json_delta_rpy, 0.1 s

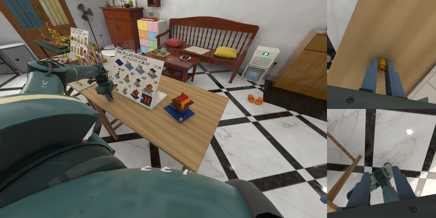R 358 -307 145, -1 0 -100, -45 -89 0, 39. L 370 694 19, 1 1 -100, 96 29 1, 14. Base. Head 35 45. Camera 96 46 512, 58 40 -71, 57 -82 0

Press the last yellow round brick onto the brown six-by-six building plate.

{"left": {"position": {"x": 2.9, "y": -7.7, "z": 11.0}, "grip": 0.00}}
